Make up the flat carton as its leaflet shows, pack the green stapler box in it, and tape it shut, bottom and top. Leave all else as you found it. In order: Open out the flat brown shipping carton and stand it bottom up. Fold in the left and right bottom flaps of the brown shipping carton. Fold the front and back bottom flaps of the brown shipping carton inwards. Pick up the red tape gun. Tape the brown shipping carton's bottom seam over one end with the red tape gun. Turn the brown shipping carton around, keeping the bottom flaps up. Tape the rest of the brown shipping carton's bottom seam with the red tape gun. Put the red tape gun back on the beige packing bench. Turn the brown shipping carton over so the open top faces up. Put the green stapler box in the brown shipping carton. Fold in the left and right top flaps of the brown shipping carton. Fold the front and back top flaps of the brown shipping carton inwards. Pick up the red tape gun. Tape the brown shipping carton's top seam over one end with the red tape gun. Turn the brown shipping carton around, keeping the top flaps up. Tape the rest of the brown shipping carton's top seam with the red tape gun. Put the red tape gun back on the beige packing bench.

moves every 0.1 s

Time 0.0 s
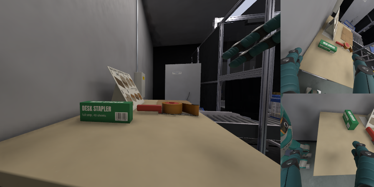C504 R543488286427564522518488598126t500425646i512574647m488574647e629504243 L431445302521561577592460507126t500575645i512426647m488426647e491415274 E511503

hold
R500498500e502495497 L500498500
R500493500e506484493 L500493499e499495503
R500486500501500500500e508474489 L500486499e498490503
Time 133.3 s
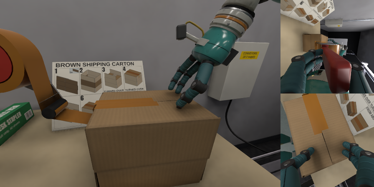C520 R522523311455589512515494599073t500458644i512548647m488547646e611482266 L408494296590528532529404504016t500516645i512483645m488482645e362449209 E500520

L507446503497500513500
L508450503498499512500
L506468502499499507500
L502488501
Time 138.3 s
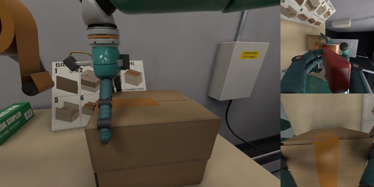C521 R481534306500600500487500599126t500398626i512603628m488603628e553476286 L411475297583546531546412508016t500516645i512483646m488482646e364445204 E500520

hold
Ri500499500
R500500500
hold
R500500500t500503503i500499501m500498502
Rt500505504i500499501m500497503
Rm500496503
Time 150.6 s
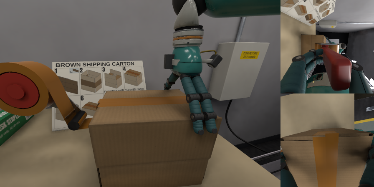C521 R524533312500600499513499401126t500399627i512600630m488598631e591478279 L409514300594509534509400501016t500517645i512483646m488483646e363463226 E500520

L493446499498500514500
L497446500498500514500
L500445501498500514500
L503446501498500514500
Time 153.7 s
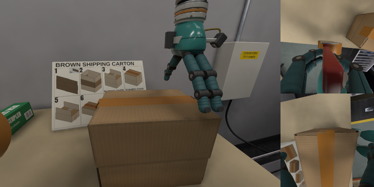C521 R523522312500600500513500401126t500398625i512600630m488602629e590472280 L427502281516597481593491536016t500516644i512482647m488482647e369446235 E500520

R504490501498501504500 L502542499485501504500
R506492501497501506500 L500543503485501497500i500518493
R511495501496502509500 L497539508483500493500
R517497501494503513500 L495532514481500493500
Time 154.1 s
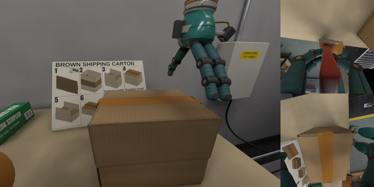C521 R526518312491599496511497401126t500398625i512601630m488603628e595472278 L427520281516590459593499536016t500516644i512482647m488482647e373455247 E500520

R523500502492503516500 L492525524481500493500
R527502502491504519500 L489520531482500493500
R527504502491504520500 L488520532486500494500
R525507502491504520500 L489523530490501496500e530524532
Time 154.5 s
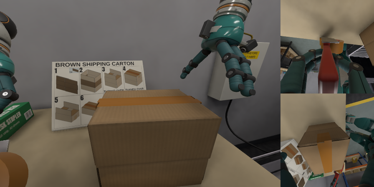C521 R536518313465592485507487401126t500398625i512601630m488603628e608478269 L422529293525574438593499536016t500516644i512482646m488483647e383467261 E500520

R522509502491504520500 L489526529497501499500
R520511501491504519500 L489529528504500502500
R514509501493504515500 L490533525510500504500
R508506500495503510500 L491536523512500504500
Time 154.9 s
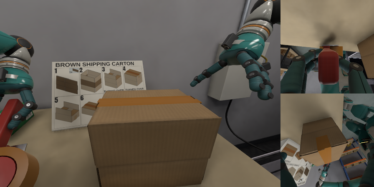C521 R543522314441577477506477403126t500398625i512601630m488603628e615486262 L418542304524576439593499536016t500516644i512482647m488483646e392475270 E500520

R503502500498501505500 L492535519513500504500i500520492
R500501500499500502500 L494533515513500505500
L496530511513500504500
L497528508512500504500
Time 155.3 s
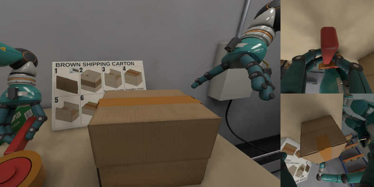C521 R544522314437574476507475403126t500398625i512601630m488603628e615487262 L415557311518586452593500536016t500516644i512482647m488484646e393479270 E500520

L498526506512500504500
L499523504511500503500
L499514502507500501500
hold
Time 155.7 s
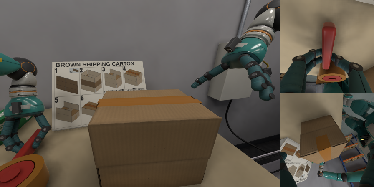C521 R544522314437574476507475403126t500398625i512601630m488603628e615487262 L415566313514592464594499535016t500515644i512482647m488483646e391481268 E500520

hold
hold
hold
R500500500
Rt500505504i500495503m500495503 L500502501501500502500t500482491i500515494m500515495
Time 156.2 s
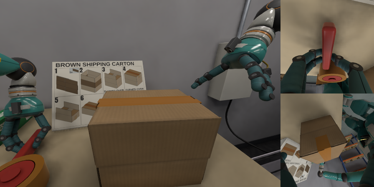C521 R544522314437574476507475403126t500398625i512601630m488603628e615488262 L414566313514592464594499535016t500515644i512482647m488483646e390481268 E500520

Rt500512511i500487509m500486509 Lt500494498i500505499m500505499
Rt500512510i500487508 L500499501t500501500i500499500m500499500
Rt500512510i500488508m500487508 L499488503t500502500i500498500m500498500
Rt500514510i500491506m500490507 L498476505t500503500i500497499m500497500
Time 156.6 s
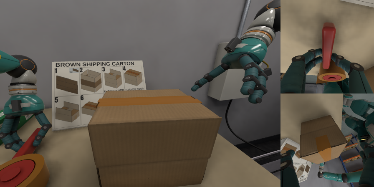C521 R544522314437574476507475403126t500411637i512587639m488588638e615487261 L414563314513593465594500535021t500518645i512480648m488480646e390480268 E500520

Rt500512508i500487508m500487508 L497465507t500504500i500496500m500497500
Rt500513507i500487507m500488507 L498461507500499500500t500513500i500488499m500488500
R500501500499500501500t500512504i500487505m500488506 L498459506498497499500t500521501i500481500m500481501
R501503500499500502500t500509502i500488502m500489503 L501460504496493497500t500527501i500475500m500474501e501482501
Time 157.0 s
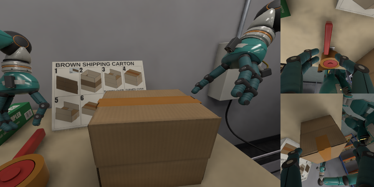C521 R544522314436573476507474404126t500426645i512573646m488575646e615488262 L413546317515592464592500538048t500533645i512467647m488467647e389472268 E500520

R503509501498501505500i500489501m500490502 L513470500492485493500t500524501i500477500m500478500
R505515502496502508500t500502500i500487500m500487500 L525481496489477490500i500485499
R505519502495502510500t500502500i500488500m500488500 L534491493487473488500m500493499
R503518502496501510500t500507500i500488500m500489500 L537495493486473487500
